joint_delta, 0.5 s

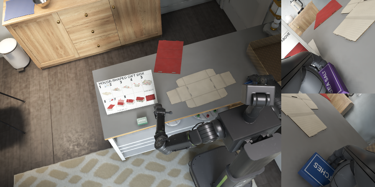R joints 2 42 -8 80 50 -42 -12, 485 -416 759, 0 0 -100, 99 11 0, 47, tips 13 7 104, 18 66 105, 4 66 105, -11 66 102, -24 63 92. L joints 15 49 -37 83 41 -36 17, 509 340 758, 0 0 -100, -99 15 0, 65, tips 13 0 104, 18 -77 106, 3 -78 105, -10 -78 102, -23 -73 92. Torso joints 773. Base. Camera -323 552 2518, 51 -6 -86, -30 -95 -12

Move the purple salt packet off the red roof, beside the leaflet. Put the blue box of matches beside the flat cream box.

R505495495485501509491486t500503500i500498500m500499500r500499500l500500500 L500493498488498507496486t500497500i500502500m500501500r500501500l500499499 B500500500
